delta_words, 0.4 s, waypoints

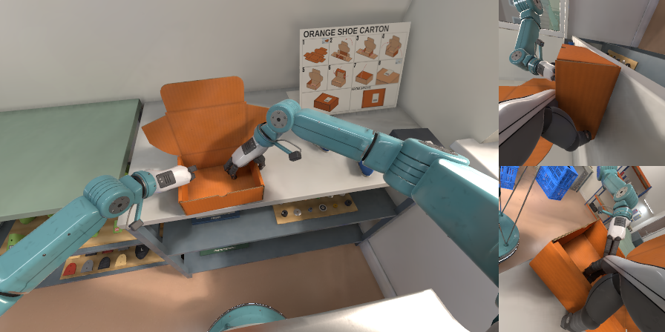R -7 508 379, 4 98 18, -96 9 -28, 68, tips 15 5 124, 22 89 125, 4 88 125. L -198 504 359, -9 74 66, -94 15 -30, 6, tips 12 -37 123, 21 -57 124, 5 -59 125. Base. Head -10 52. Camera 1331, 0 79 62, 100 0 0

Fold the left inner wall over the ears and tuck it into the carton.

R down 1 away 2 tipaway 0 open 1t500500500i500501500m500500500 L down 1 away 3 tipaway 2 close 6t503494498i500501500m500503499 B500500500 E501500
